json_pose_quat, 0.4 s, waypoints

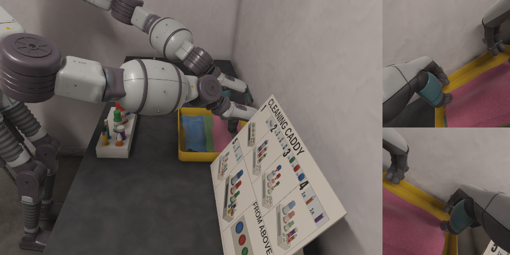R 938 -313 56, 24 1 -97, 97 -1 24, 28, tips 21 34 153, 30 82 154, 6 82 154. L 937 -117 57, 24 0 -97, -97 1 -24, 28, tips 22 -34 153, 30 -82 154, 6 -82 155. Base. Camera 686 -1106 611, 6 84 -54, 100 -4 6
{"right": {"position": [0.938, -0.313, 0.056], "rotation": [0.083, 0.706, 0.697, 0.089], "gripper": 0.028, "thumb": [0.021, 0.034, 0.153], "index": [0.030, 0.082, 0.154], "middle": [0.006, 0.082, 0.154]}, "left": {"position": [0.937, -0.117, 0.057], "rotation": [0.085, -0.699, 0.705, -0.084], "gripper": 0.028, "thumb": [0.022, -0.034, 0.153], "index": [0.030, -0.082, 0.154], "middle": [0.006, -0.082, 0.155]}, "base": [0.000, 0.000, 0.000]}

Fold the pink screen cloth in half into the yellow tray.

{"right": {"position": [0.917, -0.314, 0.129], "rotation": [0.120, 0.701, 0.691, 0.129], "thumb": [0.021, 0.032, 0.153], "index": [0.030, 0.083, 0.154], "middle": [0.006, 0.083, 0.155]}, "left": {"position": [0.917, -0.117, 0.130], "rotation": [0.121, -0.693, 0.700, -0.123], "thumb": [0.022, -0.032, 0.153], "index": [0.030, -0.084, 0.154], "middle": [0.006, -0.083, 0.154]}}
